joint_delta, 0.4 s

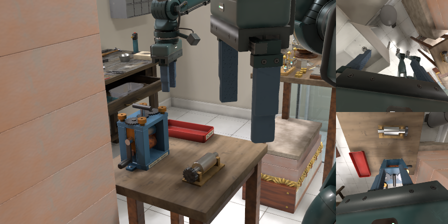R joints 121 54 -124 102 -73 79 70, 460 -285 248, 0 1 -100, 48 88 1, 38. L joints -27 132 34 84 126 -93 17, 455 382 414, 0 0 -100, 0 -100 0, 110. Torso joints 419. Base. Camera 577 769 561, -10 -93 -35, -99 12 -4

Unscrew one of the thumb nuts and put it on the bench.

R452547500449460490941500 L500500500499500499500500
